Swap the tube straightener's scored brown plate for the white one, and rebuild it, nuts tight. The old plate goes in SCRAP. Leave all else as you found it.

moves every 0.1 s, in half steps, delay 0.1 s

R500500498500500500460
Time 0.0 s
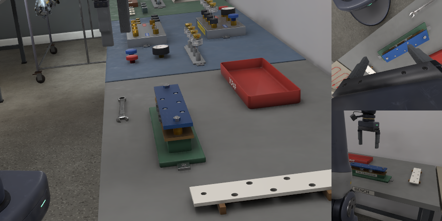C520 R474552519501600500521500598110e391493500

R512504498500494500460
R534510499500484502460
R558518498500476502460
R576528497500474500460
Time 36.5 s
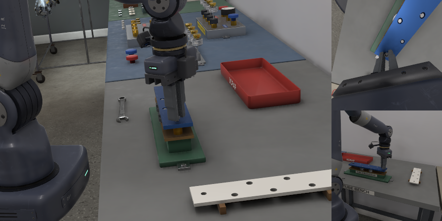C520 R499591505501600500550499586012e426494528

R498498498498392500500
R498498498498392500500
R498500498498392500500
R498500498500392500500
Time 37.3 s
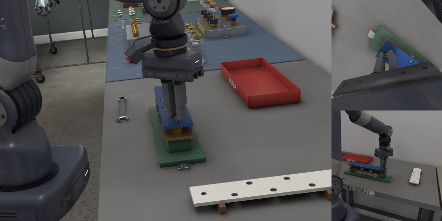C520 R499591505501600500412501547012e426494528

R498500498500392498500
R498498498500392498500
R498498498498392500500
R498498498498392500500
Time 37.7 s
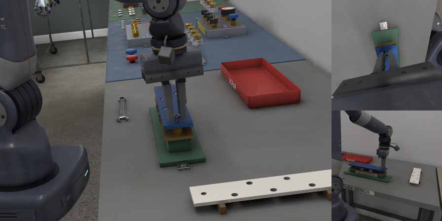C520 R499591505501600500405501469012e426494528

R498500498498392500500
R498500498500400500510
R498500498500436500507
hold
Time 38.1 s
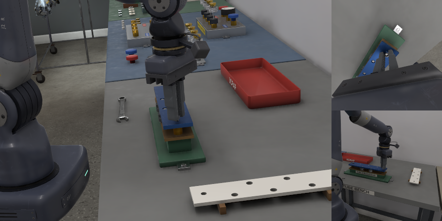C520 R499591505501600500451501413017e426494528

hold
R500498500
hold
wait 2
R500500498500544500500
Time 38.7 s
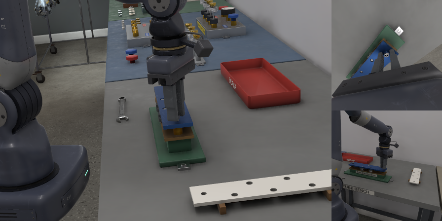C520 R499591505501600500455500411019e426494528

R500500498500588500500
R500500500500606500500
R498500500500608500500
R498498500500610500500
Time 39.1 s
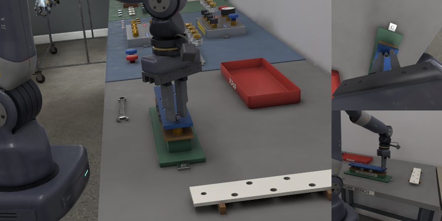C520 R499591505501600500417501445019e426494528

R498498500500608500500
R500500500500608500500
R500500500500610500500
R500500498502610500500
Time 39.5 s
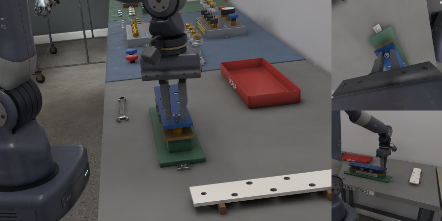C520 R499591505501600500402501522019e426494528

R498498498502608500500
R498500500500606500500
R500500500500606500500
R500500500500606500500
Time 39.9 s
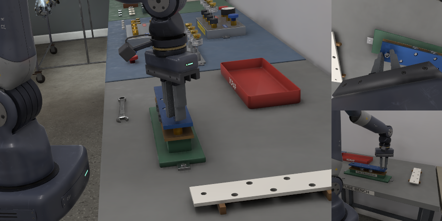C520 R499591505501600500449501586019e426494528

R498498500500606500500
R498498500500606500500
R500500500502608500500
R500500500502610500500
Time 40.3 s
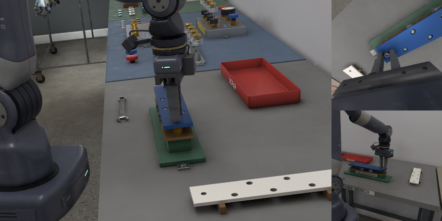C520 R499591505501600499526500597019e426494528

R500500498500608500500
R498498498500608500500
R498500500500608500500
R498500500500608500500
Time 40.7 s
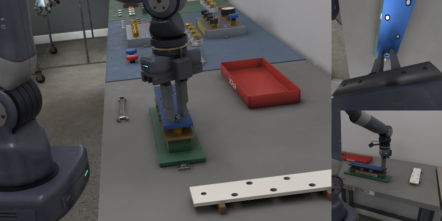C520 R499591505501600500588499548019e426494528

R500500500500608500500
R500498500502606500500
R500498500502608500500
R500500498500608500500
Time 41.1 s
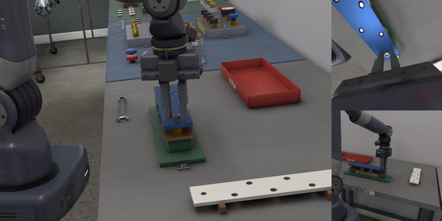C520 R499591505501600500595499470019e426494528

R498500498500602500500
R498500500500564500500
hold
hold
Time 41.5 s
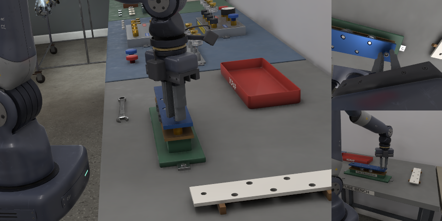C520 R499591505501600500556500417019e426494528

R500498500500500500481
hold
hold
hold
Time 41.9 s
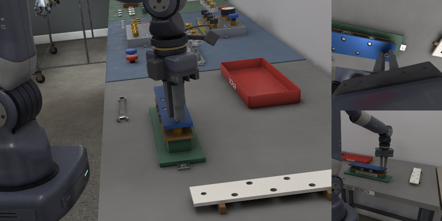C520 R499591505501600500554500416013e426494528

hold
hold
R500500498500454498500
R500500498500408498500
R500500498498392500500
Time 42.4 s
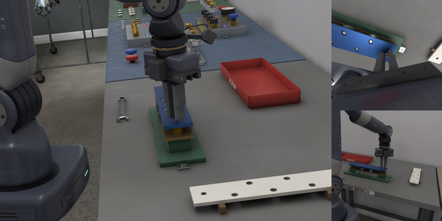C520 R499591505501600500573499431012e426494528

R498498498498390500500
R498498498500388500500
R498498500500390500500
R498498500500390500500
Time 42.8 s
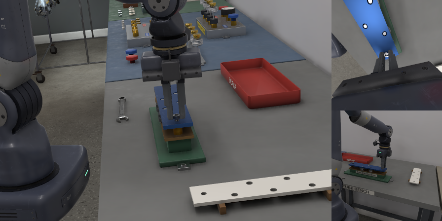C520 R499591505501600500600499507012e426494528

R498498500500392500500
R498498498498390500500
R498498498498390500500
R498498498500390500500
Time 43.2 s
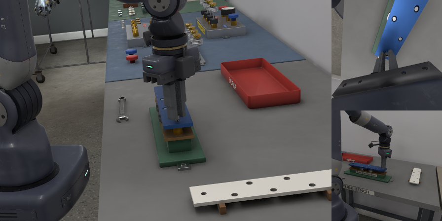C520 R499591505501600500564499577012e426494528

R498498498500388500500
R498498498498388500500
R498498498498388500500
R498496498500392500500
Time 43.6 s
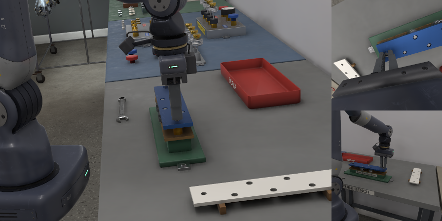C520 R499591505501600500486500599012e426494528

R498496498500390500500
R498496498498390498500
R498496498498388498500
R498496496498388500500
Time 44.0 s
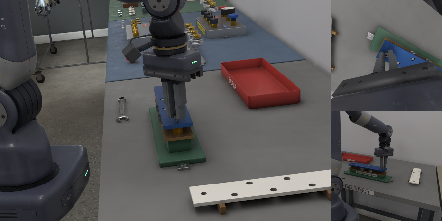C520 R499591505501600500418501558012e426494528

R498496496498388500500
R498496496498390500500
R498496496498390498500
R498496496500390498500
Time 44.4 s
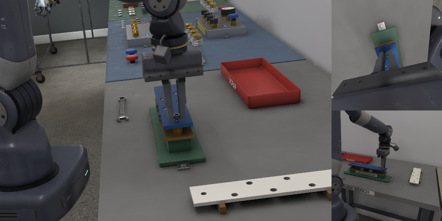C520 R499591505501600500402501479012e426494528

R498496496498396500500
R498496496498434500500
hold
R500498498
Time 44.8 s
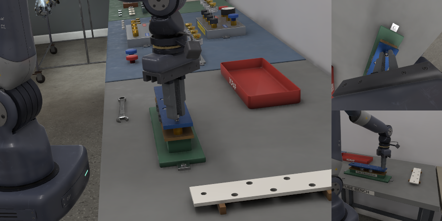C520 R499590505501600500432501427012e426494528

R500498498500500500500
hold
hold
R498486498500534500500
R494474496500568500500
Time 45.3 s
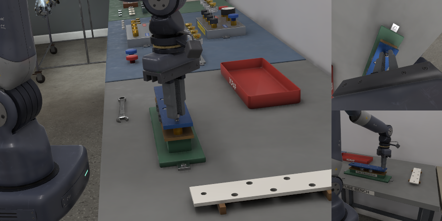C520 R499590505501600500432501427012e426494528

R478478486500586500500
R460490472500596500500
R446506460500598500500
R442520456500598500500
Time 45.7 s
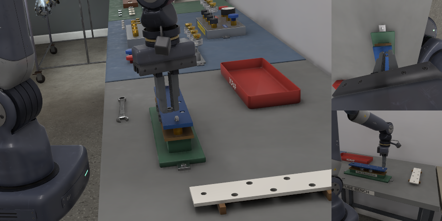C520 R495586502501600500402501478012e421493529

R444536456500598500500
R448548460500600500500
R462562472500598502500
R476570482500598502500
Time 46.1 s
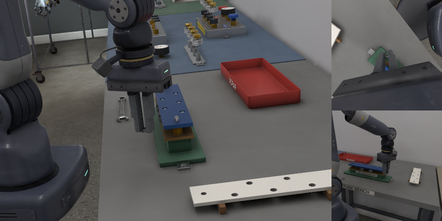C520 R483593493502600500413502550012e417493529

R490566490500598500500
R496552498500592500500
R500538500500564500500
R500526500500532500500
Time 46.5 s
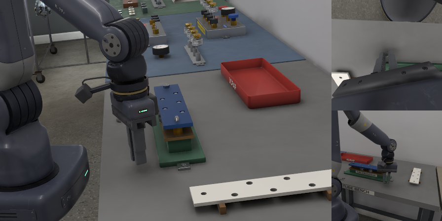C520 R480607491501600499467501594012e423494525

R500514500
hold
hold
R500502500500500498511
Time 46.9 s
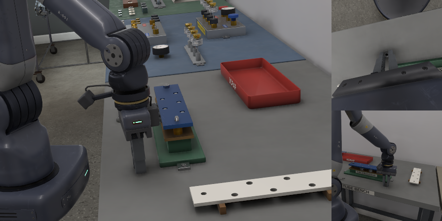C520 R480610491501600499481501598012e425494523

hold
hold
hold
hold
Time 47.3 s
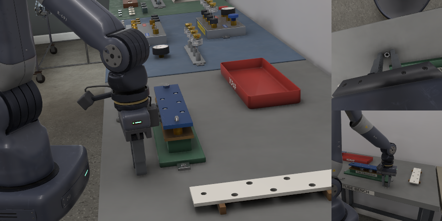C520 R480610490502600499481501598023e425494523

hold
R498474502502526500500
R498444502502552502500
R498414504500562500500
R500402512500564500500
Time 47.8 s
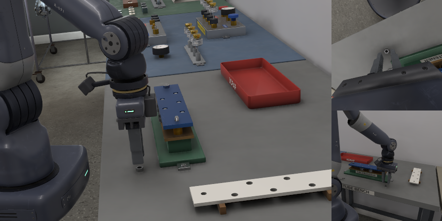C520 R480603491501600500506500600023e422494525

R504412536500562500500
R512432564502562500505
R519460588502564500500
R519484598502562502500
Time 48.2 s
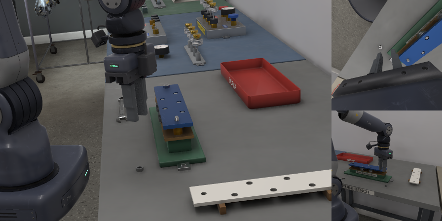C520 R482585501502600500551500586028e410493532

R519498602502562502500
R521502602502562500500
R523502602502562500500
R523500604502564500500
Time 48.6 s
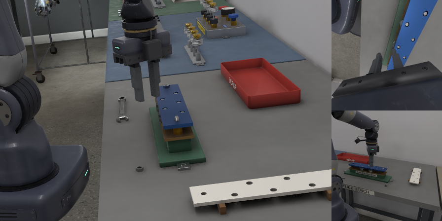C520 R486584523501600500584500554028e408493533

R521500604502564500500
R521502604502562500500
R523502604502562500500
R523504598502562500500
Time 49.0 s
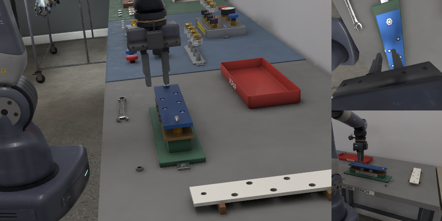C520 R491584546500600500600500509028e412493533

R517516578502562500500
R512532554502560498500
R506538528502544498500
R502532508502524500500
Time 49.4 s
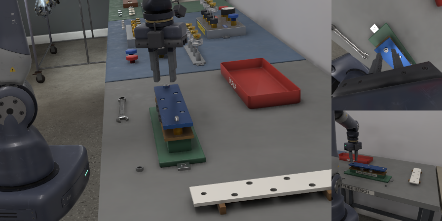C520 R494589561501600500594499466028e420493536

R500518500
R500504498500502500500
hold
hold
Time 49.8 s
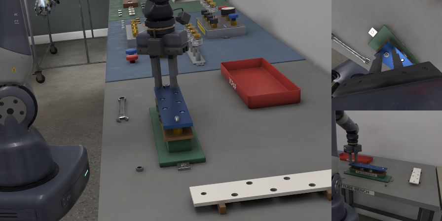C520 R494592561501600500591499459028e422494537

R500500500500500500493
R500500502500500500472
hold
hold
hold
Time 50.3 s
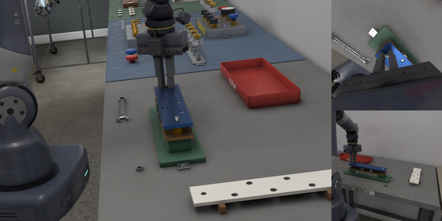C520 R494592561501600500591500459013e423494538

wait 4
R500498498
hold
hold
R500498498500454500500
R500498498500410500500
R500498498500394498500
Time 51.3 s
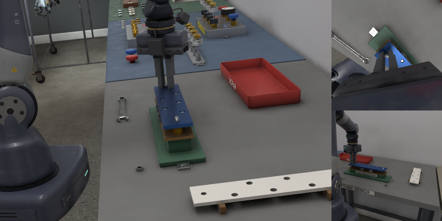C520 R494592561501600500596500471012e423494538

R500498498500390498500
R500498498500390500500
R500498498500392500500
R500498498500392500500
